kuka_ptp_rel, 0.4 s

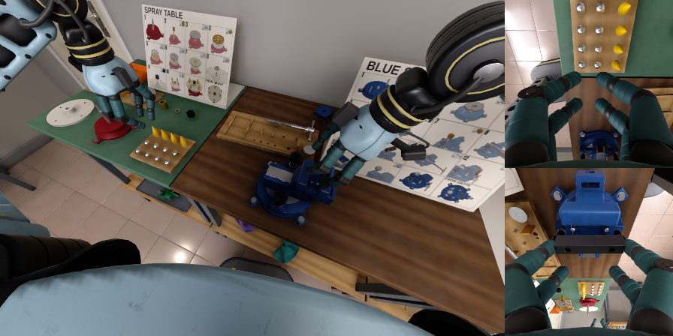R joints 130 54 -105 129 -58 71 83, 351 -87 177, 7 33 -94, -98 20 0, 72, tips 19 -43 131, 19 45 131, -19 34 131, -19 -35 131. L joints 98 77 -72 111 -78 113 24, 400 352 180, 0 -1 -100, 98 -22 0, 16, tips 18 16 131, 19 -16 131, -19 -16 131, -19 16 131. Torso joints 618. Base. Camera 123 15 456, 55 10 -83, 19 -98 0

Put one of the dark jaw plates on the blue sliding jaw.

R: PTP_REL {A1 -1.50, A2 -1.66, A3 -0.98, A4 0.68, A5 -2.36, A6 -2.32, A7 2.01}
R: GRIP(55.7)
R: SET_thumb({thumb_x 0.0, thumb_y 8.6, thumb_z -1.0})
R: SET_index({index_x 0.0, index_y -15.0, index_z -2.0})
R: SET_middle({middle_x 0.0, middle_y -12.9, middle_z -2.0})
R: SET_ring({ring_x 0.0, ring_y 13.0, ring_z -2.0})
L: PTP_REL {A1 -0.04, A2 0.10, A3 0.00, A4 0.00, A5 -0.01, A6 -0.04, A7 -0.10}
L: GRIP(16.2)
